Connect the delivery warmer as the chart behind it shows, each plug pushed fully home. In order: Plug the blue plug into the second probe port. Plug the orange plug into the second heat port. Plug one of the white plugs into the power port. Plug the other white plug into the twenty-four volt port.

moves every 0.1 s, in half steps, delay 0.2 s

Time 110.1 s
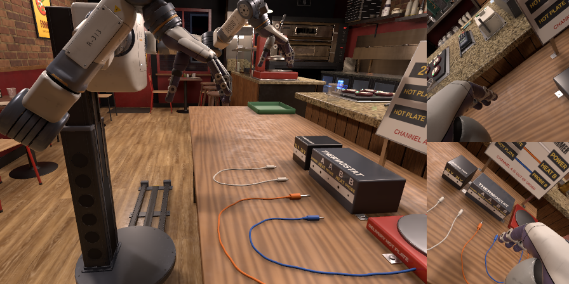C518 R491517382500600500599500510096t515488623i521606624m504606625r487607622l472604602e412527367 L558501492500600500401500489096t515512623i521394624m504394625r487393622l472396602e497483559

hold
B500497506
B500491520
B500483538
B499476552
B498472560
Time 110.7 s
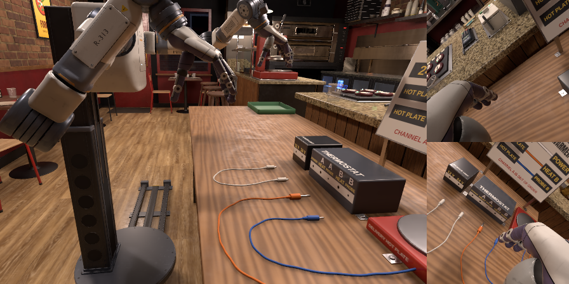C518 R495516384500600500599500514096t515488623i521606624m504606625r487607622l472604602e415527366 L557501496500600500401500486096t515512623i521394624m504394625r487393622l472396602e496483560

B498473559
B497477552
B496483539
B498492520
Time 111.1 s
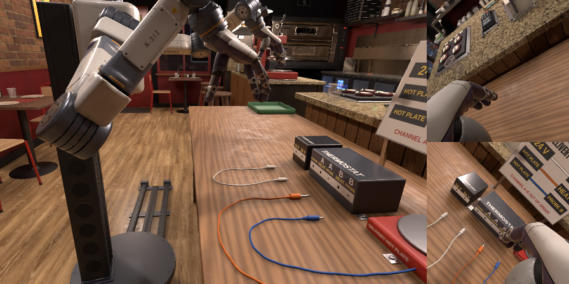C518 R513517389500600500595500531096t515488623i521606624m504606625r487607622l472604602e437527359 L556501511500600500405500469096t515512623i521394624m504394625r487393622l472396602e484483564

hold
hold
hold
hold
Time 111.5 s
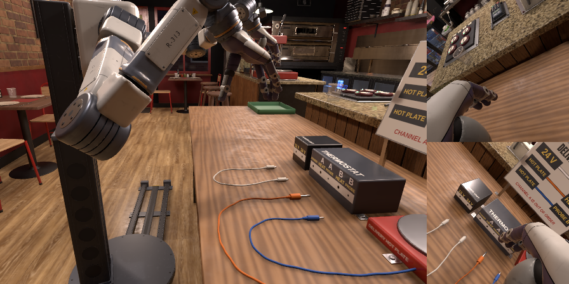C518 R518517392500600500593500536096t515488623i521606624m504606625r487607622l472604602e446527357 L554501516500600500407500464096t515512623i521394624m504394625r487393622l472396602e478483565

hold
hold
Ri499500500m500490500r500497501
Ri497500500m500466493r500476499l501488505
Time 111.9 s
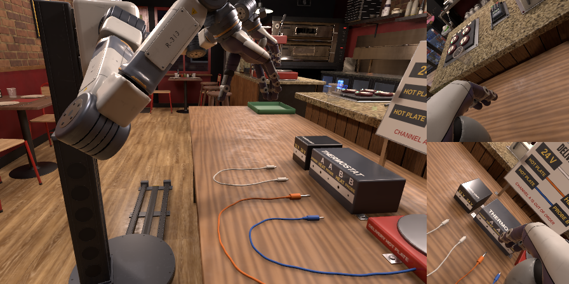C518 R518517392500600500593500536096t515488623i521606624m504606625r487607622l472604602e446527357 L554501516500600500407500464096t515512623i521394624m504394625r487393622l472396602e478483565

Ri495500500m501446471r501442481l505457504
Ri495500500m502453457r502441455l507438480
Rm501475463r503465451l505452456
Rl502481460
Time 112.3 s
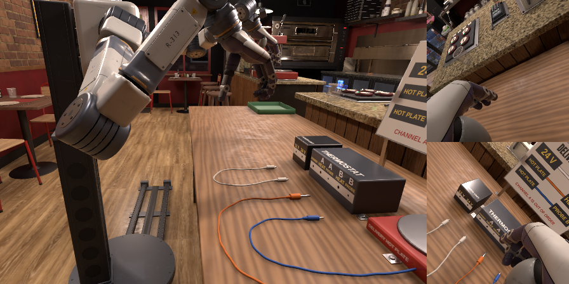C518 R518517393500600500593500536078t515488623i517605624m505558606r488560612l475572609e446527357 L554501516500600500407500464096t515512623i521394624m504394625r487393622l472396602e478483565

Rm501498493l501499477
Rm501500495l501500495
Rm500500496r500500496l500500496
Rr500500498l500500498
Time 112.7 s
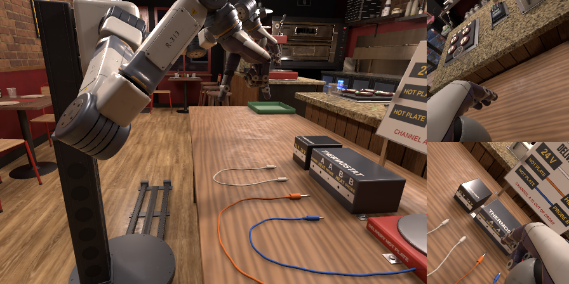C518 R518517392500600500593500536072t515488623i515605624m506543578r490540570l479539562e446527357 L554501516500600500407500464096t515512623i521394624m504394625r487393622l472396602e478483565

Rr500500498
Rr500500498
hold
R502504499500504500500t500511501i500484500
R506512495500510500500t500512501i500483498
R511524491502518499500t500513501i500485494
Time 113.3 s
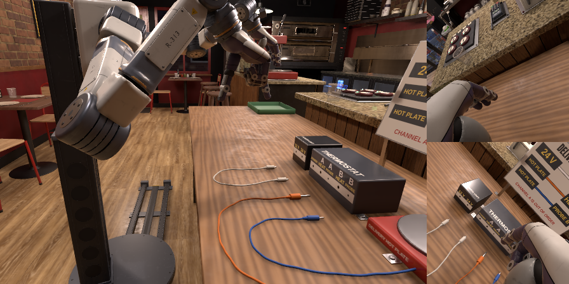C518 R518517392500600500593500536071t515488623i515604624m506543574r490540566l479538560e446527357 L554501516500600500407500464096t515512623i521394624m504394625r487393622l472396602e478483565

R517536486502528499500t500510496i501487484
R522544483503534498500t500511489i501489486
R524548481503536498500t500512483i501490491
R524550481503538498500t501510486i501491498
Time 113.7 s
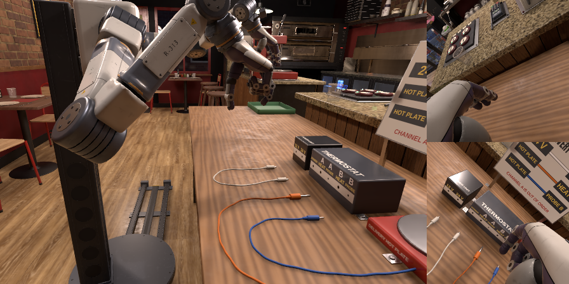C518 R521522390500600501598499521040t515506623i516579613m506543574r490540566l479538560e444529358 L554501516500600500407500464096t515512623i521394624m504394625r487393622l472396602e478483565

R525550483502540499500t501512493i501495500
R525548483502540499500t501510498i501495500
R524548481502538499500t500506500i500499500
R524548481503538498500t500502499i501494498m500500499r500501499l500501498
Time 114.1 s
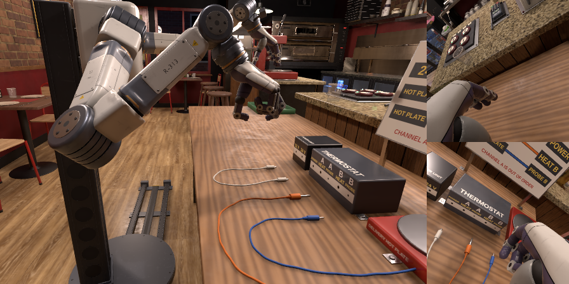C518 R526532387502600503600498494021t516521607i517570608m506543574r490540566l479538560e440534361 L554501516500600500407500464096t515512623i521394624m504394625r487393622l472396602e478483565

R525550480503540498500t500499500i500497500m501500500r500501500l500501500
R525552480503540498500t501502499
R525550483502538499500t501504500m500500501r500500501
R525550483502538499500t501506498i501494498m499500499r500500499l500500499e510514513
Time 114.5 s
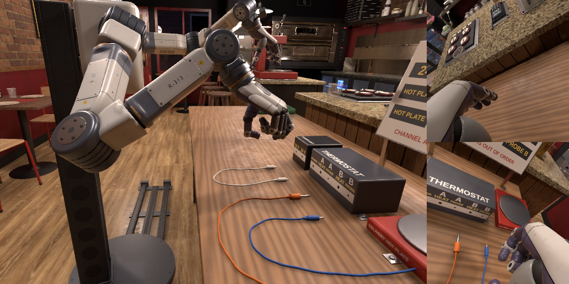C518 R531543383504600504594498467015t517524607i518566607m507543574r490540566l479539559e439537364 L554501516500600500407500464096t515512623i521394624m504394625r487393622l472396602e478483565

R525548483502538499500t501512495i502488494m500500497r500500497l500500497e513514513
R524548481503540498500t500500501i500501500m500500501r500499500l500499500e516518518
R524548481503540498500t500497502m500500502r500500501l500500501
R524550481502538499500r500500502
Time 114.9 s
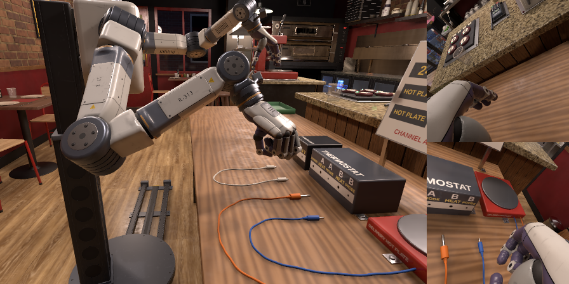C518 R536553379506600505582498443002t518534604i519558604m506543572r490540564l478539558e441540367 L554501516500600500407500464096t515512623i521394624m504394625r487393622l472396602e478483565

R526550482502538499500
R530550479503540498500
R533548477503540498500
R533546474503538500500
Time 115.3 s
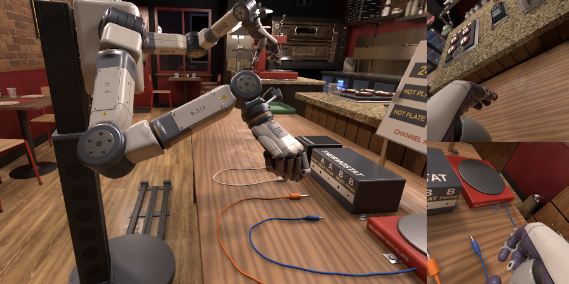C518 R541563375509599505563498422010t518529606i518565607m506543575r490540566l478539560e445545372 L554501516500600500407500464096t515512623i521394624m504394625r487393622l472396602e478483565

R536542472503536500500
R534534476502530499500
R525526483502520499500
R514514489499512498500
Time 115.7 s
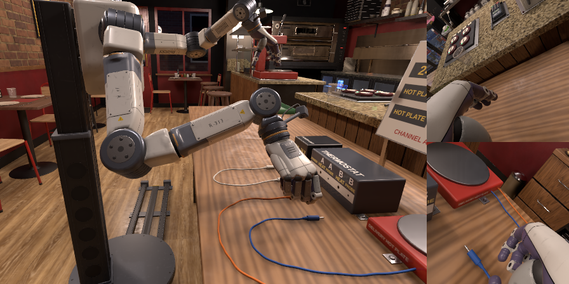C518 R548572370510599505540500408010t518529606i518565607m506543575r490540566l478539560e453549378 L554501516500600500407500464096t515512623i521394624m504394625r487393622l472396602e478483565

R506506495
hold
R500500500500500500500
hold
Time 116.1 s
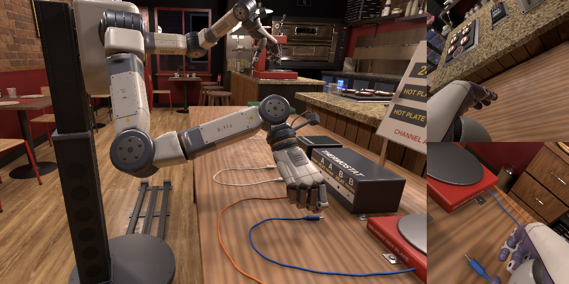C518 R551575368511599504533500406010t518529606i518565607m506543575r490540566l478539560e457550381 L554501516500600500407500464096t515512623i521394624m504394625r487393622l472396602e478483565

hold
R503502500501506502500
R506504501501512504500
R510508503499520508500e536496510
R512512503497524512500
R514516502497528512500
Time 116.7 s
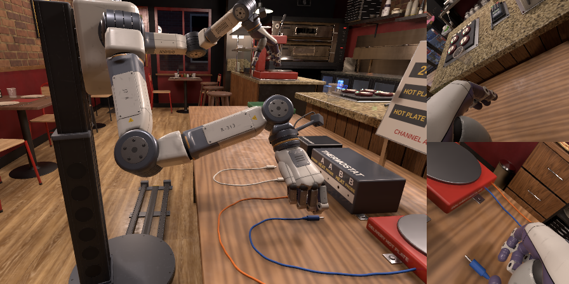C518 R552575368510599504528501404010t518529606i518565607m506543575r490540566l478539560e459550382 L554501516500600500407500464096t515512623i521394624m504394625r487393622l472396602e478483565

R512520503499528511500
R510528503499522508500
R507534502498514507500
R503532500
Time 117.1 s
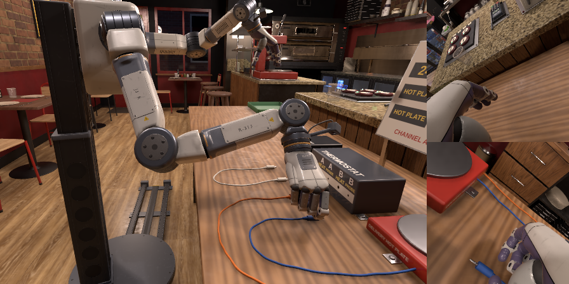C518 R554579368502600501509501400010t518529606i518565607m506543575r490540566l478539560e469549386 L554501516500600500407500464096t515512623i521394624m504394625r487393622l472396602e478483565

R500522500
R498512501
hold
hold
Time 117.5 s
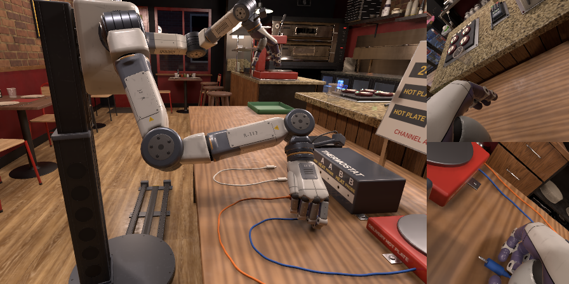C518 R555585368500600500505500400010t518529606i518565607m506543575r490540566l478539560e471550388 L554501516500600500407500464096t515512623i521394624m504394625r487393622l472396602e478483565

hold
Rt500505500i500496501
hold
Ri501496501
Ri501495500
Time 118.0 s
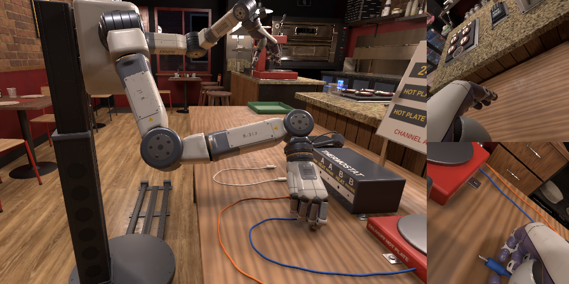C518 R554585368500600500505500400007t518531606i518563608m506543575r490540566l478539560e471550389 L554501516500600500407500464096t515512623i521394624m504394625r487393622l472396602e478483565

Rt500501500i501495500
Rt500501500i500495500
Rt500499500i499500500
Rt501506496i501494496m500500498r500500499l501500499
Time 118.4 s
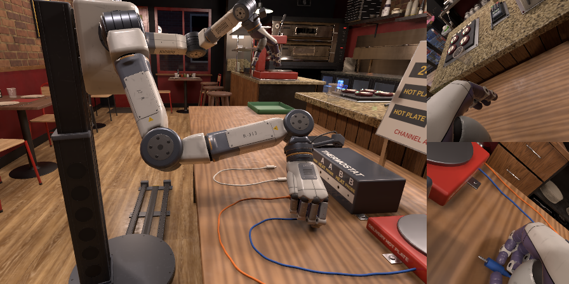C518 R554585368500600500505500400002t518534607i519558608m506543575r490540566l478539560e471550389 L554501516500600500407500464096t515512623i521394624m504394625r487393622l472396602e478483565

Rt502515491i503487491m500500497r500500497l501500497
Rt502520488i504482488m500500497
R502498499t502518490i504484490m500500497r500500497l501500497
R503488500t502518490i504482489m500500497r500500497
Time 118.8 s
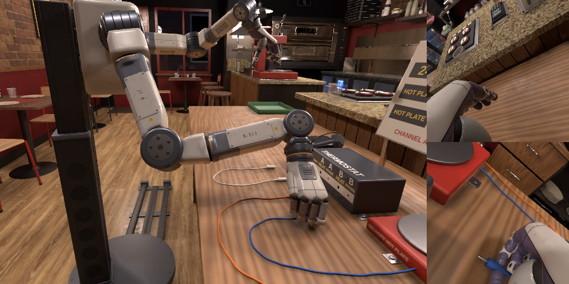C518 R554585369500600500505500400000t518536604i519557606m506543572r490540564l479539558e471550389 L554501516500600500407500464096t515512623i521394624m504394625r487393622l472396602e478483565

R505474503m500500497r500500497l500500498
R517464512m500500497r500500497l500500498
R533462522500500497500m500500497r500500497l500500498
R547472534
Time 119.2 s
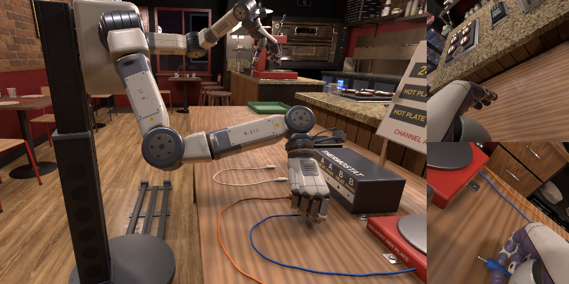C518 R555582369500600500505500400000t518537605i519556607m506543568r491540561l479540555e472549388 L554501516500600500407500464096t515512623i521394624m504394625r487393622l472396602e478483565

R552484540500498497500i504482487m500500497r499501498l500501498
R544494534
R531496524
R516498510m500501498r500501499l500501499
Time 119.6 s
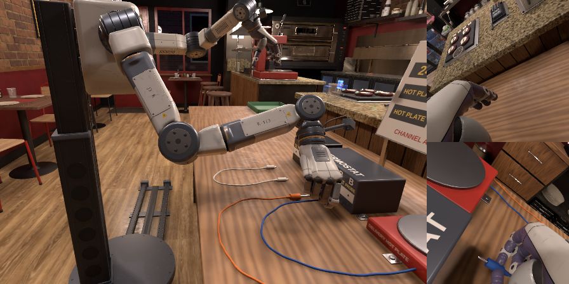C518 R565577376502600501506500400000t518537605i519556607m506543565r490540558l479540552e480547393 L554501516500600500407500464096t515512623i521394624m504394625r487393622l472396602e478483565

hold
hold
Rm500501500r500502499
hold
R507500502
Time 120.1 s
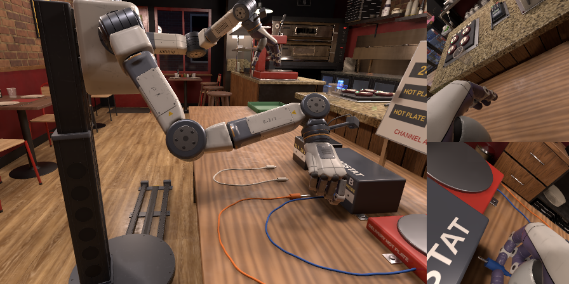C518 R568576378502600501506500400000t518537605i519556607m506545563r490542556l478541551e484546395 L554501516500600500407500464096t515512623i521394624m504394625r487393622l472396602e478483565

R518500504499498498500e513490500
R524500504
R520500502
R517500502
R514500502
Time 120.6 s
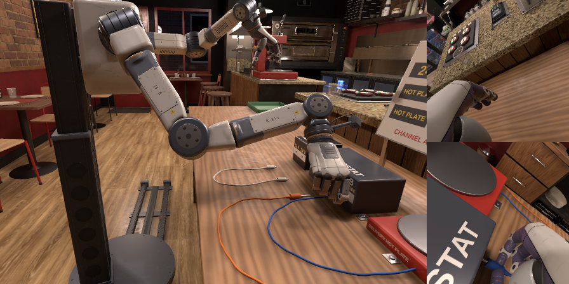C518 R571576378503600500507500400000t518537605i519556607m506545563r490543556l478541551e486545396 L554501516500600500407500464096t515512623i521394624m504394625r487393622l472396602e478483565

R511500501
hold
hold
hold
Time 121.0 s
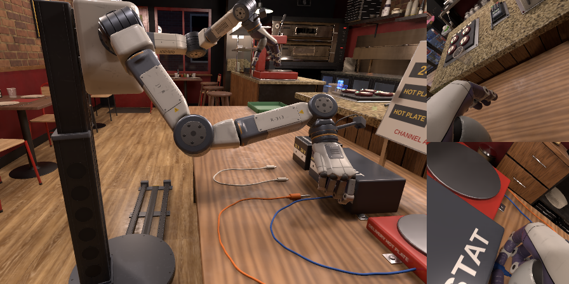C518 R573576379502600500507500400000t517537605i519557607m506545563r490543556l478541551e488543397 L554501516500600500407500464096t515512623i521394624m504394625r487393622l472396602e478483565

R505500503500502500500
R507500505500504500500t503517490i504481486
R509500505500506500500
R511500507500506500500
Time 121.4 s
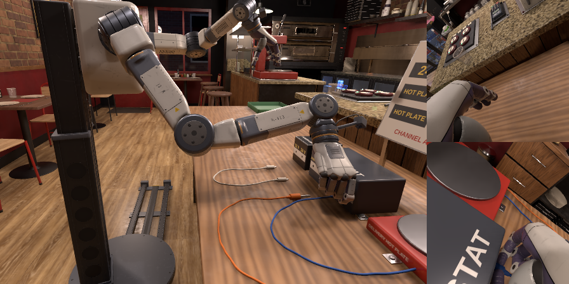C518 R573576379503600500505500400000t517537605i519557607m506545563r490543556l478541551e489543397 L554501516500600500407500464096t515512623i521394624m504394625r487393622l472396602e478483565

R511500507501508502500
R511500507500508500500
R512500506500506500500
R513500507500506500500
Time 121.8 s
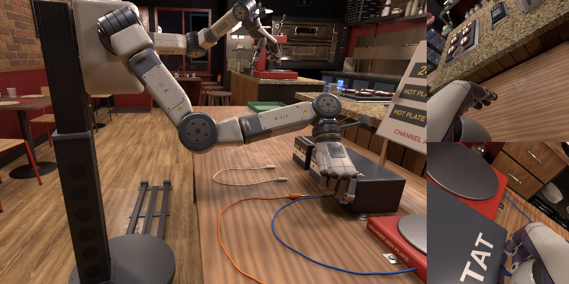C518 R574576379502600500500500400000t517537605i519557607m506545563r490543556l478541551e491542399 L553501516500600500407500464096t515512623i521394624m504394625r487393622l472396602e478483565

R516500508500506500500
R518500506
R519500505t505516492
R521500504
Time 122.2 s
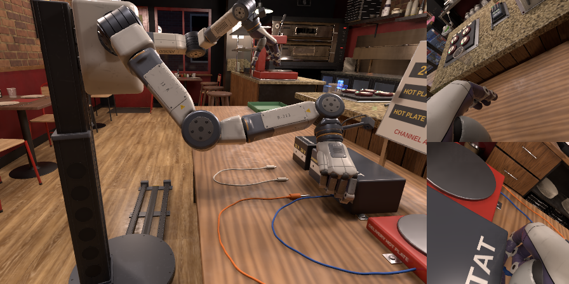C518 R575576379502600500495500400000t516537605i519557607m506545563r490543556l478541551e493541401 L553501516500600500407500464096t515512623i521394624m504394625r487393622l472396602e478483565

hold
R512500506
Rt505517489i504481487
hold
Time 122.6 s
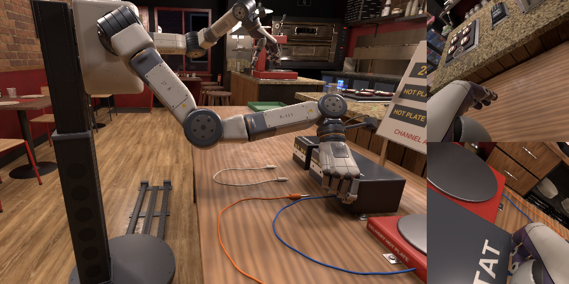C518 R576576379502600500495500400000t515537605i519557608m506545563r490543556l478541551e494541401 L553501516500600500407500464096t515512623i521394624m504394625r487393622l472396602e478483565

hold
R509500505t503509495i502490494
R505500503t500499500i500499500
R504500502t500497501i500501500
R500498500t500495502i500503500
R490488500t500491501i499509499m500499503r500499502l500499501
